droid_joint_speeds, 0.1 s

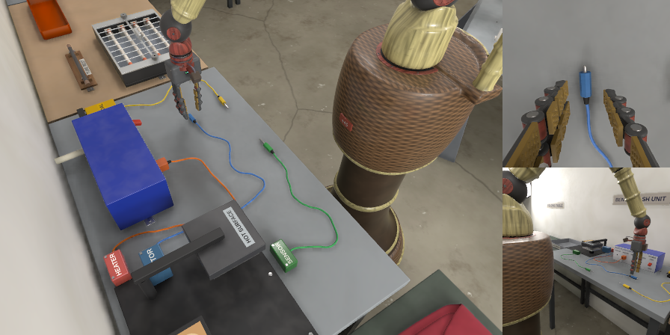R joints 26 41 27 79 0 33 53, 604 -278 58, 0 0 -100, -98 -20 0, 41. Torso joints 373. Base. Camera 787 594 802, -26 -58 -77, -91 42 -1

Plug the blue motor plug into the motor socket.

[-0.01, 0.11, 0.05, -0.05, 0.01, -0.14, 0.00, 0.69, 0.000, 0.000, 0.000, 0.00]
